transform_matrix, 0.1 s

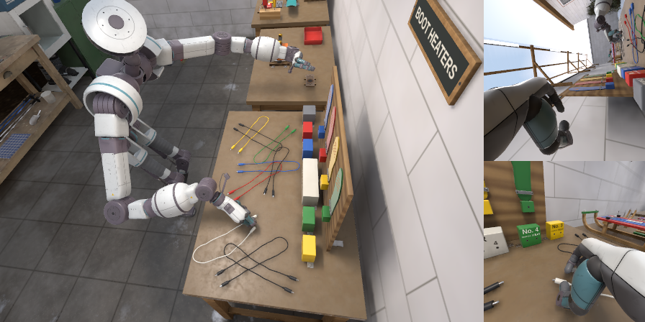R 705 -506 21, 46 21 -86, 59 -80 12, 10, tips 24 36 134, 26 80 135, 8 54 93. L 980 307 253, 81 -59 -7, 45 69 -57, 10, tips 24 -36 133, 26 -80 135, 8 -54 93. Base. Camera 864 -1039 1127, -17 60 -78, 98 13 -11
right matrix: 0.663 0.592 0.458 0.705 0.566 -0.797 0.211 -0.506 0.490 0.120 -0.863 0.021; gripper: 0.010; thumb: 0.024 0.036 0.134; index: 0.026 0.080 0.135; middle: 0.008 0.054 0.093
left matrix: -0.385 0.450 0.806 0.980 -0.425 0.688 -0.588 0.307 -0.819 -0.569 -0.073 0.253; gripper: 0.010; thumb: 0.024 -0.036 0.133; index: 0.026 -0.080 0.135; middle: 0.008 -0.054 0.093
base: 0.000 0.000 0.000

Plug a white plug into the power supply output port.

right matrix: 0.663 0.590 0.461 0.709 0.564 -0.799 0.209 -0.506 0.491 0.121 -0.862 0.005; thumb: 0.024 0.037 0.134
left matrix: -0.384 0.451 0.805 0.979 -0.425 0.688 -0.588 0.306 -0.819 -0.569 -0.072 0.254
